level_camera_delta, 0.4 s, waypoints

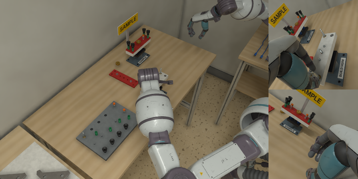R 363 884 1210, 0 100 0, -80 0 59, 28, tips 21 34 153, 34 82 155, 9 82 154. L 72 972 861, -1 100 4, 5 4 -100, 7, tips 21 -38 153, 23 -78 155, 9 -54 92. Camera 1123, 0 75 66, 100 0 0

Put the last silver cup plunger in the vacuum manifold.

R500501500499499501501t500500500i500500500m500500500 L480460490500500500501t500500500m500500500
